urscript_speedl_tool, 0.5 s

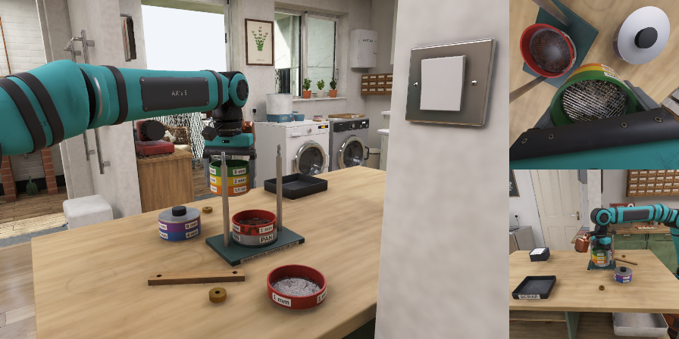R -65 222 793, 0 100 0, -98 0 22, 100. Base. Camera 342, -1 23 97, 100 2 0

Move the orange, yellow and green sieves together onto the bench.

speedl(in_tool([-0.039, 0.029, 0.147, 0.00, 0.00, 0.00]), a=5)
rq_move(47)
set_base([0.000, 0.000, 0.000])
